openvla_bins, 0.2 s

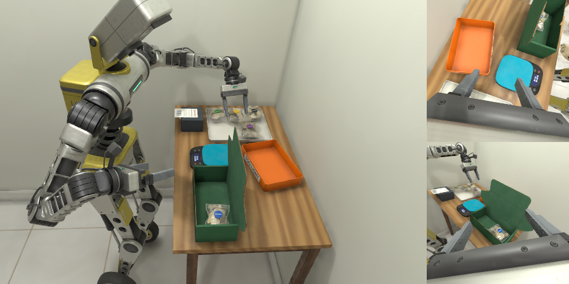R -158 77 885, 70 -14 71, 72 10 -69, 110. L 101 -128 1366, 13 99 10, -97 15 -17, 75. Base. Camera 971, 7 -77 -63

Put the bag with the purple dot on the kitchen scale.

128 128 128 128 128 128 255 144 119 161 127 124 129 174 128 128 128
